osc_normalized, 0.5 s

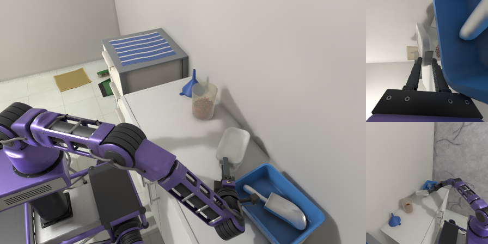R 592 -265 65, 50 84 -22, -14 -17 -98, 27. Camera 223 -680 799, 31 64 -70, 90 -44 1

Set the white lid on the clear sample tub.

[0.031, -0.018, -0.026, 0.030, 0.066, 0.006, 1.00]
